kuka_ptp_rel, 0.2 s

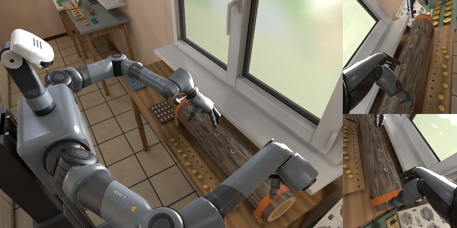R joints 54 79 -50 80 107 -64 -36, 625 -419 1068, -7 -7 -99, 71 69 -10, 62, tips 24 13 127, 29 107 123, 6 77 123, -13 38 64. L joints 70 42 -66 105 61 -67 39, 580 -36 1069, -7 6 -100, -77 63 9, 96, tips 17 13 122, 29 -105 124, 6 -107 125, -13 -41 67. Torso joints 739. Base. Camera 197 -682 1802, 26 69 -67, 90 -43 -10

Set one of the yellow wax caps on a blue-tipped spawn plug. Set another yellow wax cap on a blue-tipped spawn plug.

R: GRIP(96.0)
R: SET_thumb({thumb_x -1.5, thumb_y -5.7, thumb_z -2.0})
R: SET_middle({middle_x 0.0, middle_y 4.0, middle_z -0.5})
R: SET_ring({ring_x 0.0, ring_y 1.7, ring_z 2.7})
